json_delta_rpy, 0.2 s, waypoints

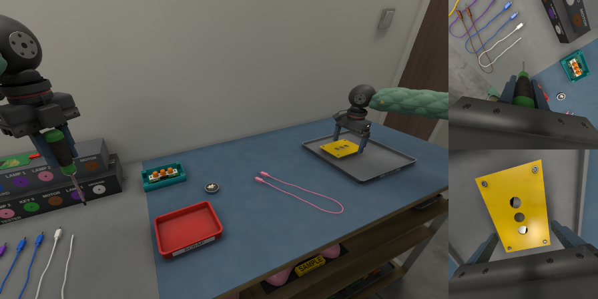R 657 -640 33, 0 0 -100, 99 -15 0, 110. L 762 311 266, 0 0 -100, 55 -84 0, 29. Base. Camera 267 210 487, 74 -44 -51, -53 -85 -4

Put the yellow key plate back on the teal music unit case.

{"right": {"position": {"x": 0.0, "y": 0.1, "z": 0.1}, "rotation": {"roll": 0.0, "pitch": 0.0, "yaw": 0.4}, "grip": 0.82}, "left": {"position": {"x": 0.0, "y": 0.1, "z": 0.2}, "grip": 0.09}}
